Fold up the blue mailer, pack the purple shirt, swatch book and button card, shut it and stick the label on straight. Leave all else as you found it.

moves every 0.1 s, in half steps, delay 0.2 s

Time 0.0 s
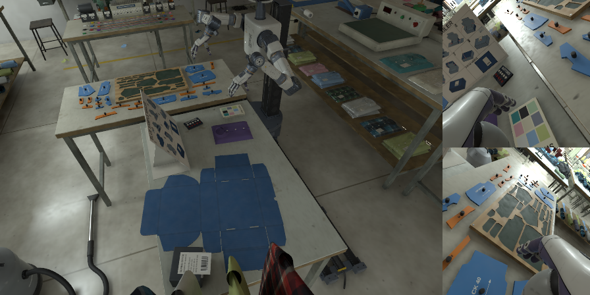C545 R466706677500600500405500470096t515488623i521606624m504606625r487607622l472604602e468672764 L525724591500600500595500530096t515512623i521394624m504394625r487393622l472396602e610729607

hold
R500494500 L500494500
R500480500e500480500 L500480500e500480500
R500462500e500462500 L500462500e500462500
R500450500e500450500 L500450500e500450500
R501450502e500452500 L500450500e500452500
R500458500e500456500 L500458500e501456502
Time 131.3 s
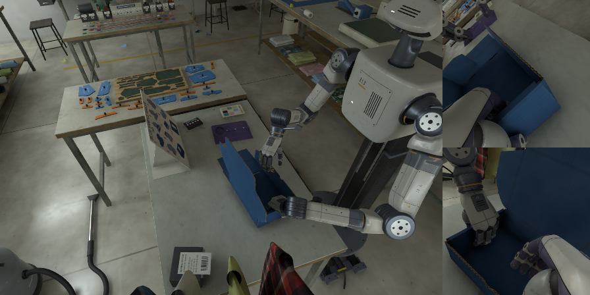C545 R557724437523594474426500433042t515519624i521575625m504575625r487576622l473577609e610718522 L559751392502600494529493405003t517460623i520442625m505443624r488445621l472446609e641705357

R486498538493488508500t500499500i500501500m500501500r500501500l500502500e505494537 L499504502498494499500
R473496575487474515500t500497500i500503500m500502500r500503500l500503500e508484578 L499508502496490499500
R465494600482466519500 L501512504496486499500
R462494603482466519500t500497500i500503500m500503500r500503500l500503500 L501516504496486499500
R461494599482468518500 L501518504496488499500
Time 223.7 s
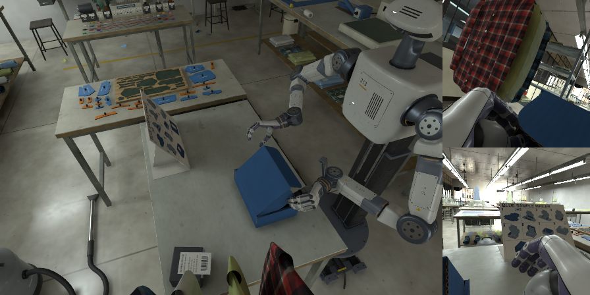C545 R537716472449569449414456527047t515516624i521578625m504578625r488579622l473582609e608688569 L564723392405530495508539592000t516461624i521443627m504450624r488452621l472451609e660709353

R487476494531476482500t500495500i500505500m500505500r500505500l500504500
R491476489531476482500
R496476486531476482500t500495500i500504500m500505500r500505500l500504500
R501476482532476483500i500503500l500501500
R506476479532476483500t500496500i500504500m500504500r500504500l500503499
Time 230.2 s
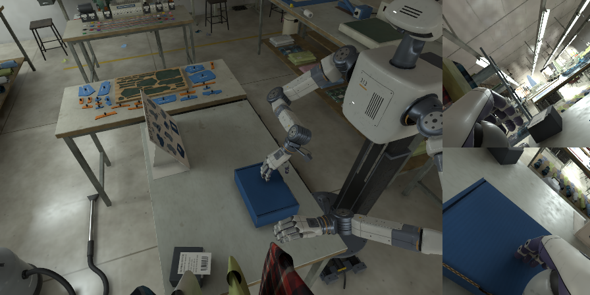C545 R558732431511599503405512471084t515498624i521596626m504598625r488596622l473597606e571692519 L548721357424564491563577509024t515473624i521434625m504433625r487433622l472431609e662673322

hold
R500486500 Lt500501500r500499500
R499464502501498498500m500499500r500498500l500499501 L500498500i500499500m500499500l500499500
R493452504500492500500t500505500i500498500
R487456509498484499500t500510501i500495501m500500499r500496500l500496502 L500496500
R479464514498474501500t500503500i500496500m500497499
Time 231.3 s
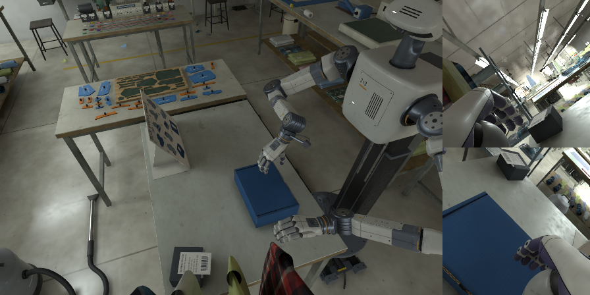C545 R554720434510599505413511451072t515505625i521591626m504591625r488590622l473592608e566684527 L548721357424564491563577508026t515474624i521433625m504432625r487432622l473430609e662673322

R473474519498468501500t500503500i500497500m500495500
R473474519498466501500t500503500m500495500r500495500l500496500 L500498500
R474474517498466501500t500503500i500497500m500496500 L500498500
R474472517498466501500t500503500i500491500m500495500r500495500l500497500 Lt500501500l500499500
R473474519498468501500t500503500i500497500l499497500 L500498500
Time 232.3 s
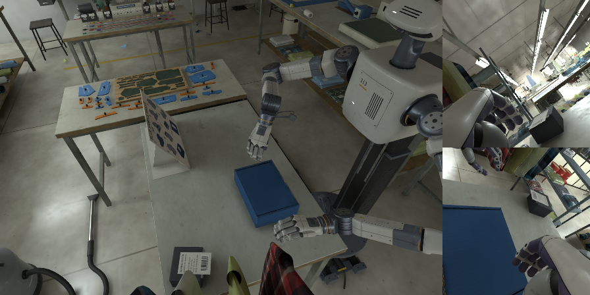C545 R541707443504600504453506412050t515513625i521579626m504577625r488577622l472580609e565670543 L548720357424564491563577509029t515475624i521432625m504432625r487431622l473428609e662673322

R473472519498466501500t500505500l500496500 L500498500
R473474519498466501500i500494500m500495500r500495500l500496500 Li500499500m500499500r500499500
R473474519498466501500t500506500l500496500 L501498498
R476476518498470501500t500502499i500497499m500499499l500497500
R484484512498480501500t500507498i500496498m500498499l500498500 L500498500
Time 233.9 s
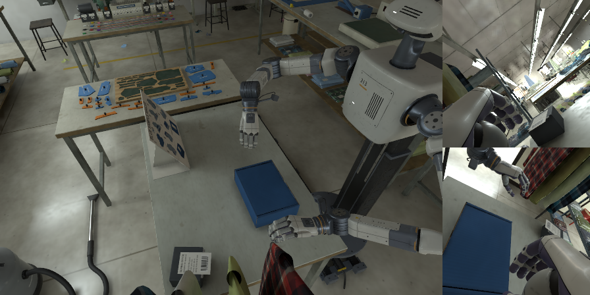C545 R531697450500600501494501400026t515526625i521567625m504567625r488568622l473570609e564663546 L541719355425566489566575505031t515476624i521430625m504430625r487429622l473428609e659674322

L388480464494508494500e442550545
L394474464498512499500e441552551
L403470462503514505500e441550557
L419472465507512511500e444548560
L435472468512510516500e448542560
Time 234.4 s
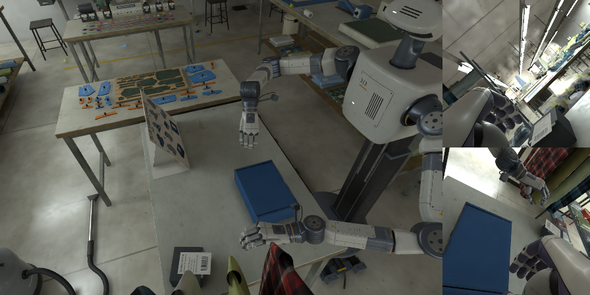C545 R531697450500600501494501400026t515526625i521567625m504567625r488568622l473570609e563662547 L516716347429569488570571494031t515476624i521430625m504430625r487429622l473428609e646685332

L450478470513508521500e455538559
L464482473512506522500
L477490478511502520500
L486494485507500517500
L492498491505500512500
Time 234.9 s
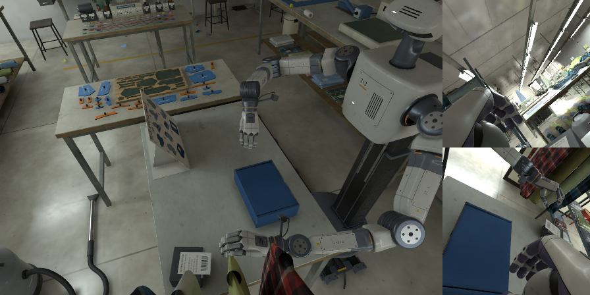C545 R531697450500600501494501400026t515526625i521567625m504567625r488568622l473570609e563662547 L500710340420560501560580495031t515476624i521430625m504430625r487429622l473428609e634694345

L497498495
hold
hold
hold
R500504500 L500504500
R500516500e498516499 L500514500e502512494
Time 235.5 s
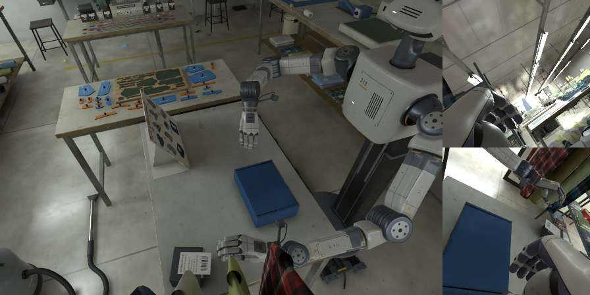C545 R531697450500600501494501400026t515526625i521567625m504567625r488568622l473570609e563662547 L498709338415553503553585498031t515476624i521430625m504430625r487429622l473428609e631697351

R500532500e498534499 L500532500e502530494
R500548500e500548500 L500548500e501546496
R498556499e500552500 L498558499e499552504
R500560500e502554499 L498560499e498552506
R500556500e501552498 L500554500e499552504
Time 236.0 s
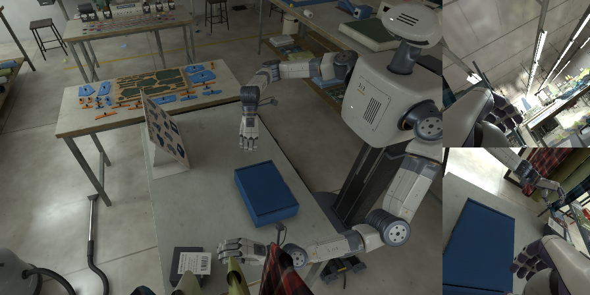C545 R531704450500600501494501400026t515526625i521567625m504567625r488568622l473570609e563668547 L499716338415553503553585498031t515476624i521430625m504430625r487429622l473428609e631702350

R500548500e500550500 L500548500e502550501
R500546500e498548499 L500548500e502550499
R500548500e500550500 L500550500e501550498
R500544500e498546499 L500542500e503548497
R500532500e498538499 L500530500e504540493
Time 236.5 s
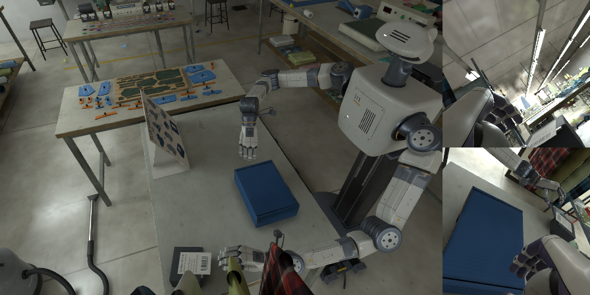C545 R531717450500600501494501400026t515526625i521567625m504567625r488568622l473570609e564680547 L498729338415553503553585498031t515476624i521430625m504430625r487429622l473428609e631714351

Re498520499
hold
hold
hold
hold
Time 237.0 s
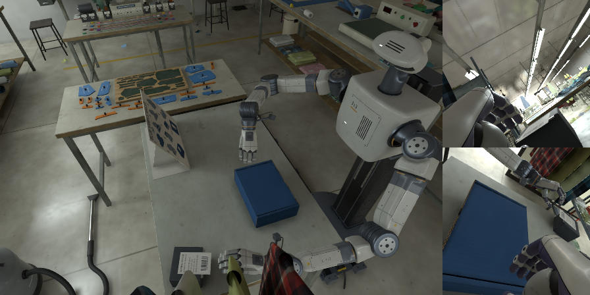C545 R531722450500600501494501400026t515526625i521567625m504567625r488568622l473570609e563688547 L498734338415553503553585498031t515476624i521430625m504430625r487429622l473428609e631722349

L496504501t500499500m500501500r500501500l500501500
L477510501t501497500i500501500
L454514501t501492499i500503500m500502500r500503500l500502500
L441516501t500499500i500501500m500501500l500502500
L441516501t500495499i500503500m500502500r500503500l500503500
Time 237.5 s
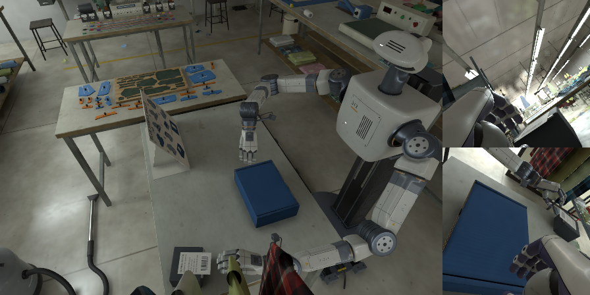C545 R531722450500600501494501400026t515526625i521567625m504567625r488568622l473570609e563688547 L496735338415553503553585498029t515474624i521430625m504431625r487430622l473428609e629721351

L449510501t500501500i500500501m500501500
L460504502t500495499i500503499
L477500501t500501501i500501500
Lt500495499i500504499m500502499
Lt500501500i500501500m500501500
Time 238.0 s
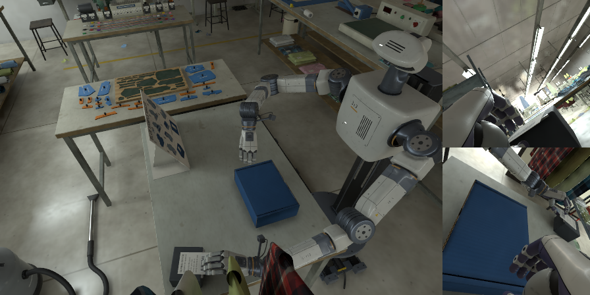C545 R531722450500600501494501400026t515526625i521567625m504567625r488568622l473570609e563688547 L484738338415553503553585498021t515469623i521434625m504432625r487434622l473431609e612713359

Lt500503500i500500501m500501500
hold
Lt500503501i500499500
Lt500498501i500507500m500504501r500505500l500505500
hold
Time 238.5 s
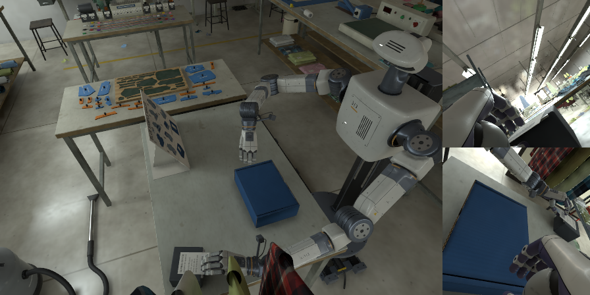C545 R531722450500600501494501400026t515526625i521567625m504567625r488568622l473570609e563688547 L483738338415553503553585498022t515471624i521434626m504434625r487434622l473431609e610712359

Lt500496500i500506500m500505500r500506500l500505500
Lt500495500i500507500m500506500r500506500l500504500
Lt500495500i500507500m500506500r500506500l500504500
Lt500496500i500507500m500506500r500506500l500504500
Lt500495500i500502499m500506499r500506500l500504500
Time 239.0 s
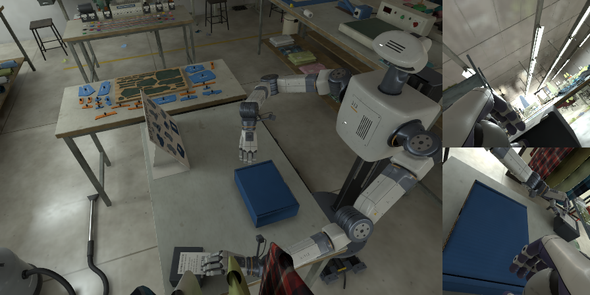C545 R531722450500600501494501400026t515526625i521567625m504567625r488568622l473570609e563688547 L483738338415553503553585498010t515467624i521443626m504440626r487441622l473438609e610712359

Lt500495500i500501499m500506500l500504500
Lt500495500i500500499m500503500l500505500
Lt500496498i500507498m500501499r501506500l500509500
Lt501491496i500509497m500502498
Lt501487495i499510496m500503497r501503499
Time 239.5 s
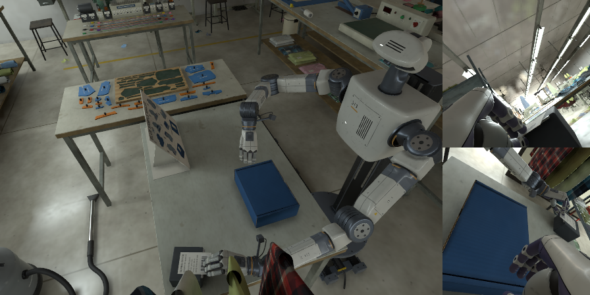C545 R531722450500600501494501400026t515526625i521567625m504567625r488568622l473570609e563688547 L483737338415552503552585498003t515464625i521447626m504446627r487448622l473445609e610712359

Li499509497m500502499r500504498
hold
L500500500i499510496
L504490499
L509476498
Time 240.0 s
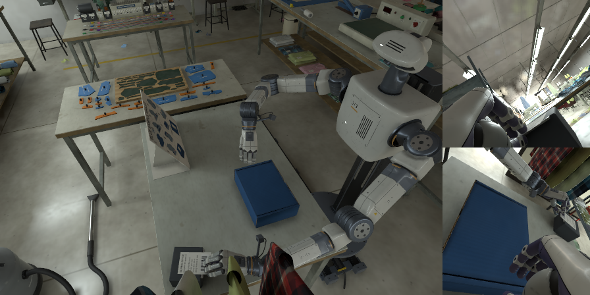C545 R531722450500600501494501400026t515526625i521567625m504567625r488568622l473570609e563688547 L483737338415552503552585498000t515462624i522448626m504447625r486450623l473451609e610712359

L515464498
L521450498
L525442499
L518452501t502492497m500503498
L510474501
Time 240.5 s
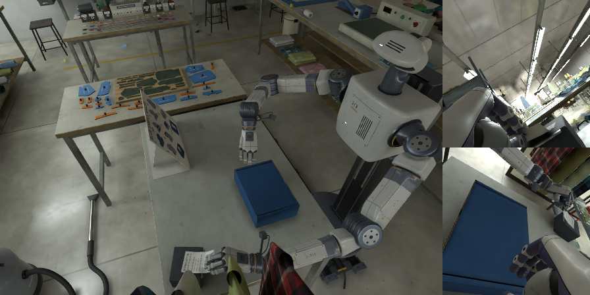C545 R531722450500600501494501400026t515526625i521567625m504567625r488568622l473570609e563688547 L486729338415553503553585498000t515460623i522450625m504447625r487454621l473451609e617714354

hold
hold
hold
R500496500 L500494500
R500482500e500482500 L500482500e500482500
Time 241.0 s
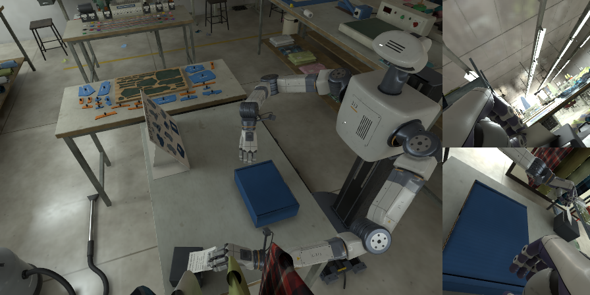C545 R531722450500600501494501400026t515526625i521567625m504567625r488568622l473570609e563688547 L488724338415553503553585498000t515460623i522450625m504447624r487454621l473451609e621714349

R500464500e500464500 L500464500e500464500
R500452500e500452500 L500452500e499452502
R502456501e500454500 L502454501e499454502
R500466500e500464500 L500466500e499464502
Le499480502
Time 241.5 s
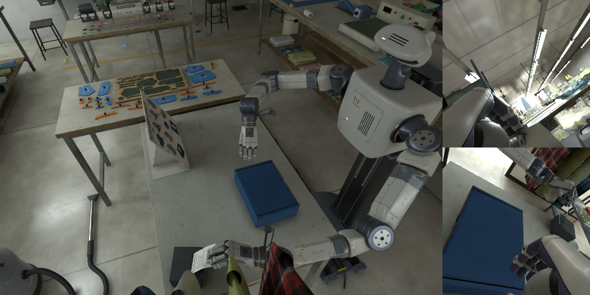C545 R531715450500600501494501400026t515526625i521567625m504567625r488568622l473570609e563682547 L488717338415553503553585498000t515460623i522450625m504447624r487454621l473451609e621708349

hold
hold
hold
hold
R496502499500496500500 L522496538500494500500
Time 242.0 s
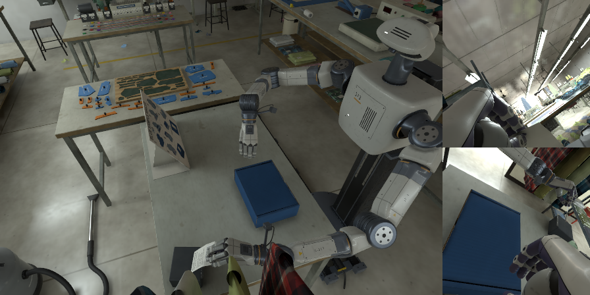C545 R531713450500600501494501400026t515526625i521567625m504567625r488568622l473570609e563677547 L488714338415553503553585498000t515460623i522450625m504447624r487454621l473451609e621704349

R489508497500494500500 L544494576500490500500
R484510497500492500500 L562494600500488500500
R484510497500492500500 L562490598500488500500
R484510497500492500500 L560492600500488500500
R484512497500492500500 L557492601500488500500t503491497i499507498
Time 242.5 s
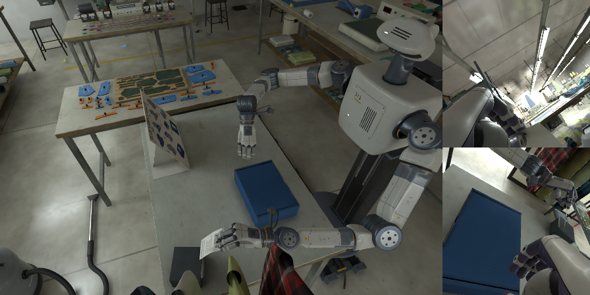C545 R529714449500600501498501400026t515526625i521567625m504567625r488568622l473570609e563678545 L496713352415553498553585501000t515460623i522450625m504447624r487454621l473451609e630712351

R484512497500492500500 L560492600500488500500e543552559
R484512497500492500500 L560490600500490500500
R484510497502492501500 L560490600500490500500
R485510495502492501500 L558492599500488500500
R485510495500492500500 L558492599500488500500e534536579
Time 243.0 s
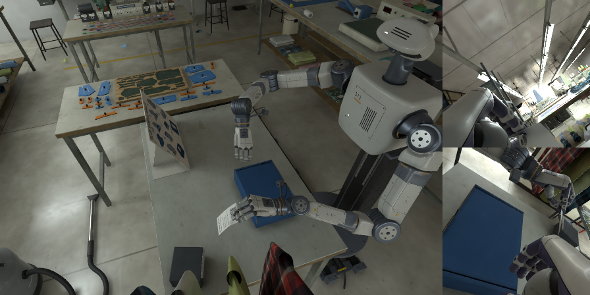C545 R525717449500600501505501400026t515526625i521567625m504567625r488568622l473570609e561679542 L511710376416553490553585506000t515460623i522450626m504447624r487454621l473451609e642725364

R484512497500494500500 L558492599500488500500e528522552
R484510497500494500500 L558492599500488500500e518510524
R485510495500492500500 L558492597500488500500e505504510
R485510495499492502500 L559494595500490500500e495500503
R482512497499492502500 L558496593500490500500e496502513
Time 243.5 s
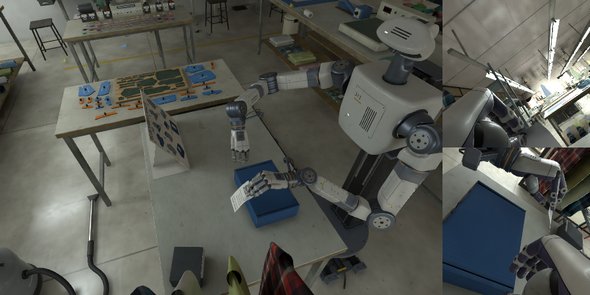C545 R521719448500600502511502401026t515526625i521567625m504567625r488568622l473570609e560680538 L525708400418553481552585512000t515460623i522450626m504447624r487454621l473451609e649733379

R484510497500492500500 L557506574500492500500e511508524
R484510497500492500500 L557518555e531512528
R484510497500492500500 L555530533500498500500e546512514
R485510495500492500500 L550532521
L533522510
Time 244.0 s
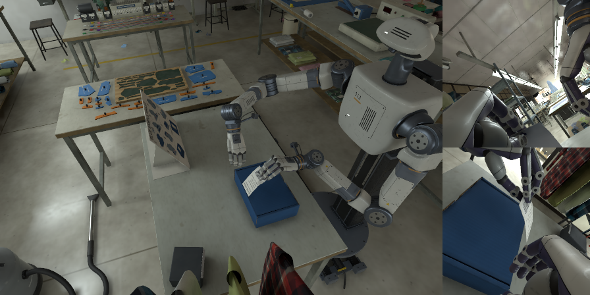C545 R518721447500600502518502402026t515526625i521567625m504567625r488568622l473570609e559681534 L538709417419553475551585515000t515460623i522450626m504447624r487454621l473451609e651734383

L514510502
hold
hold
hold
R509502492500504500500 L500500500506500502500
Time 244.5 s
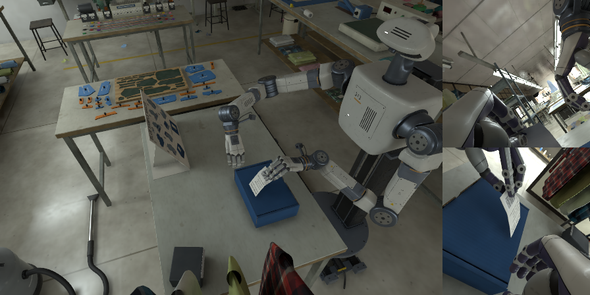C545 R516723447500600502521501402026t515526625i521567625m504567625r488568622l473570609e558681532 L545713419419553475550585516000t515460623i522450626m504447624r487454621l473451609e658735384

R517502486500508500500 L500500500513498504500
R522504484500512500500 L502502501515498505500
R522504484500512500500 L502504501513498504500
R524506484500512500500 L506512502508498502500
R522504482500510500500 L510520503504498501500
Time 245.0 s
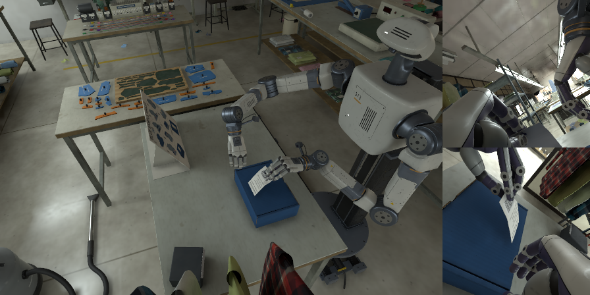C545 R519723444500600502515502401026t515526625i521567625m504567625r488568622l473570609e559682532 L545713419418553479548585522000t515460623i522450626m504447624r487454621l473451609e659736385

R522504484500510500500 L517526505
R522504482500510500500 L523528507
R524504484500512500500 L525530508
R522504482500512500500 L523532507
R522504484500512500500 L519534506
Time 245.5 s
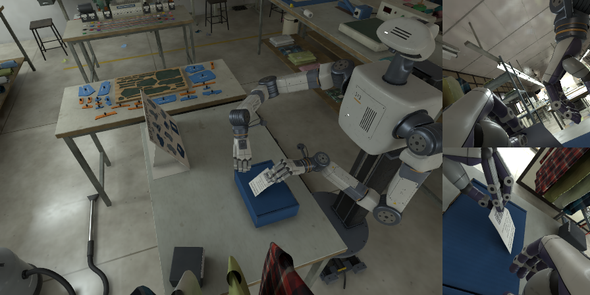C545 R524724440500600502507502400026t515526625i521567625m504567625r488568622l473570609e559683533 L549719421417552479547584525000t515460623i522450626m504447624r487454621l473451609e663736386

R522504482500510500500 L517536505
R522504484500510500500 L515534505
R523506478500510500500 L513534504
R532512451e494506473 L510524503
R540520424
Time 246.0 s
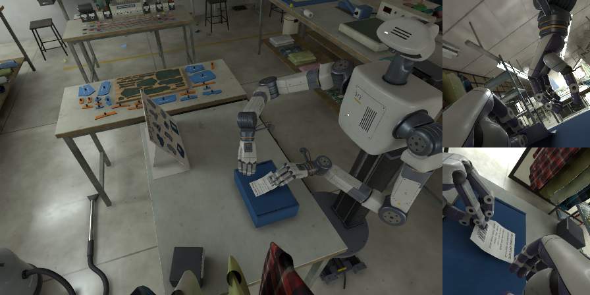C545 R529725436500600502497502400026t515526625i521567625m504567625r488568622l473570609e560684534 L553727422417552479547584525000t515460623i522450626m504447624r487454621l473451609e668736385

R541526414
R532532428
R519534458
R507532485
R502522499
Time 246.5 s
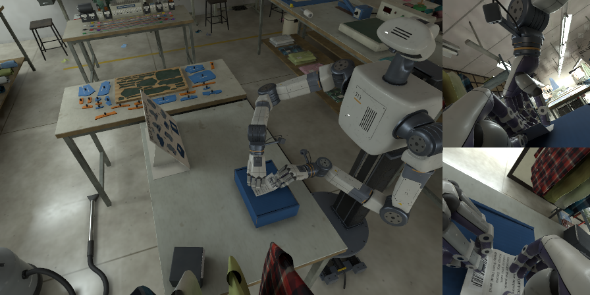C545 R538731420500600502495502400026t515526625i521567625m504567625r488568622l473570609e558688523 L554729422417552479547584525000t516460623i522450626m504447624r487454621l473451609e669736385

hold
Rt500501500
Lm501502500r501502499
Rm499501500
Rt501502499 Lt501495499i499503499m500501500r500501500
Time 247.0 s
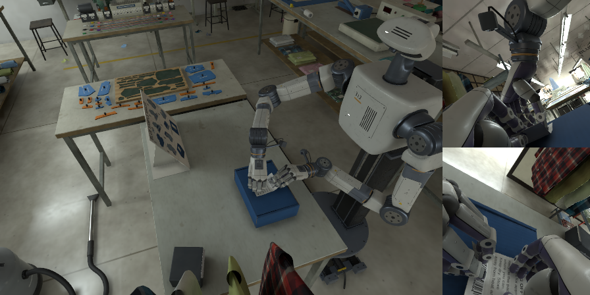C545 R538732419500600502495502400027t515525625i521567625m504567625r488568622l473570609e559689520 L554729422418553479547584525000t516461624i522450625m504448624r487453621l473451609e669736385

Lt500499500i500499500m499500499r499500500
Rt501503500 Lt500502500i500498501m499497500r500498500l500498500
Rt501502500 Lt500504500i501493502m500495500r500496500l499496500
Rt501507499i500498500m500499500 Lt500510499i501485500m500489500r499483501l500487500
Rt501513497i500495499m501498500 Lt500512499i500486500m500490500r500485501l499483500
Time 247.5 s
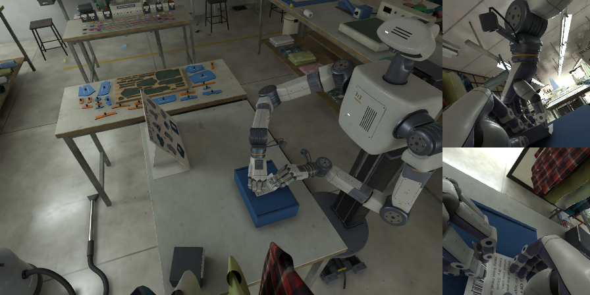C545 R538733419500600502495502400027t515524624i521567625m504567625r488568622l473570609e559689521 L554729422417552479547584525000t516463624i521450625m503447624r487453621l473451609e669736385

Rt501514497i500494499m501497500 Lt500512500i499486500m500492501r501490500l500487500
Rt501508498i500496499 Lt500509500i499495500r501494499l500492500
Rt499491502i500504501m500503501
Rt499489503 Li500502499
Ri500506502m499505502 Lt500502500
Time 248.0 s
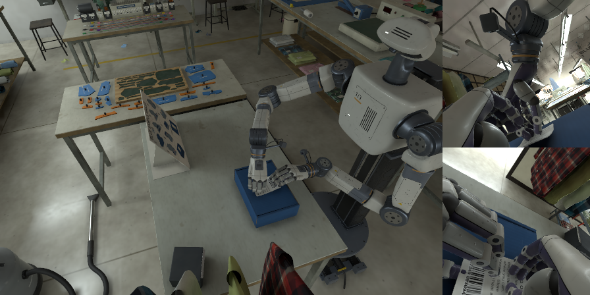C545 R538733418500600501495501400011t516537622i521563624m504564624r488568622l473570609e559690521 L554729422417552479547584525029t515478624i521433626m504435625r487435622l472433609e669736385

Rt500493502m499505502 Lt500501500
Ri500505502 Lt500500501
Rt500494501i500506502
Rm500504501 Lt500499500
Rt500496500i501507501m500504501 L498502499t500499500
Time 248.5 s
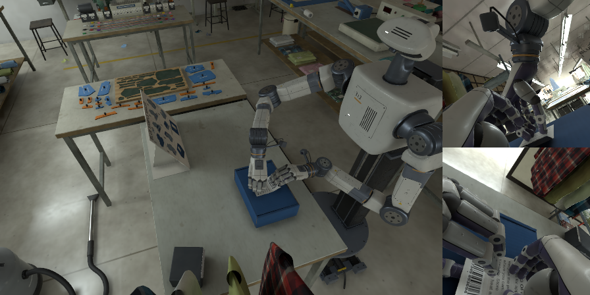C545 R539733419500600501495501400023t515528624i521565625m504566625r488568622l473570609e559689521 L554729422417552479547585525028t515478624i521434626m504434625r487434621l472432609e669736385

Lt501498500
L511500503
Rt500499500i501507501 L536496511t501498500e523498494
Rm500503502 L559492518
R497514503t500501500 L573490522t501498499
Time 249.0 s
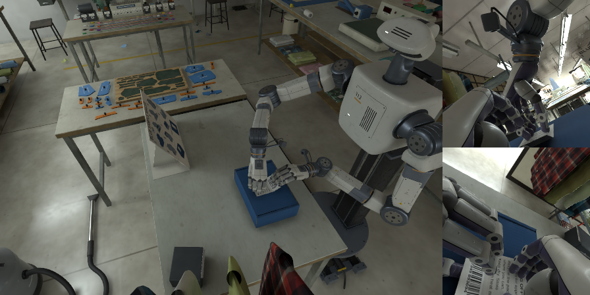C545 R539733419500600501495501400029t515524624i521566625m504568625r488568622l473570609e559689521 L555729422417552479547584525027t515477625i521434626m504434625r487434621l472432609e670736385

R496510505t499502500i499506501 L565488499499506496500i500499500m500499500r500499500l500499500
R496506505 L544490453498512487500t500498500
R495498503t499502500i499504501m500501501 L520492406498518479500i500498500m500498500r500499500l500498500
R496492501 L513492383497522474500r500499500e527442356
R511486505t500501500i499500500m500499500 L513490374498526472500t500501500i500498500m500498500r500498500l500498500e517418334
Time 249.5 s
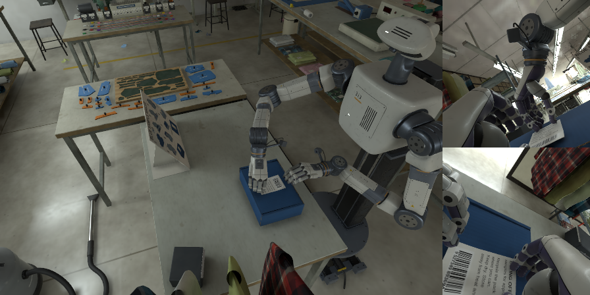C545 R539732419500600501495501400031t515525624i521571626m504570626r488568622l473570609e559689521 L569727420419556483553582522026t516474624i521434626m504434625r487433621l473431609e680734379

R536486511i500496499m500498499 L511486374496526472500e509390327
R546494514i500495499m500498499 L512488378496526472500t500502500i500498500m500498500r500498500l500498500e508366335
R536508513 L510488378495526474500i500499500e508338348
R517518507i500498500 L510492386497522474500i500499500e509334375
R506522502m500499500 L507492400496518478500t500501500
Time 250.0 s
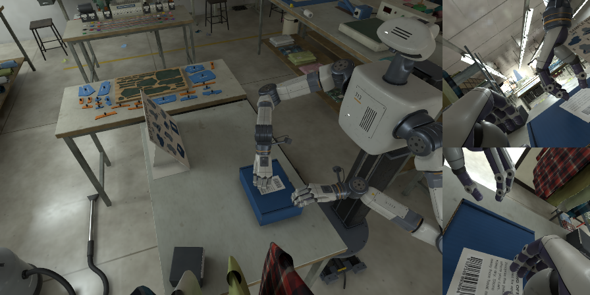C545 R545730421500600502495502400028t515526624i521569625m504568626r488568622l473570609e559689524 L573725391432573497573568506029t515475624i521431626m504431626r487430621l473429609e685712341

R502520501 L504494430498512485500
R501516502 L502496465498506491500
R501512502
R501508502
R501500502m500501500
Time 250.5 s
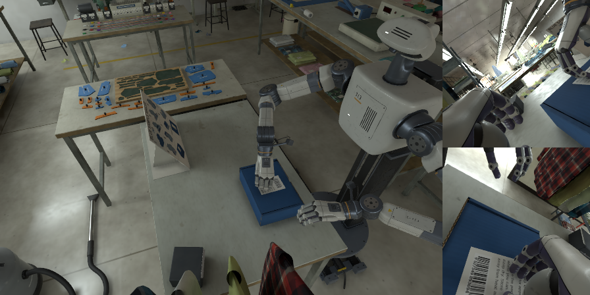C545 R546733421499600501495501400026t515526624i521567625m504567625r488568622l473570609e560691525 L574724373443582503582557496031t515476624i521430626m504430626r487430621l473428609e687682321

R501492502i501501500
R513486506
R531484509
R544492513
R544502513
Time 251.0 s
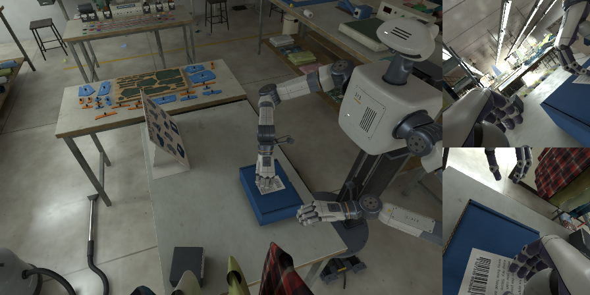C545 R547731422500600502495502400027t515526624i521568625m504568625r488568622l473570609e560690525 L574724373443582503582557496031t515476624i521430626m504430626r487430621l473428609e687681321

R531512509i499500500
R515520505e504502507
R504520501
R498516499
hold
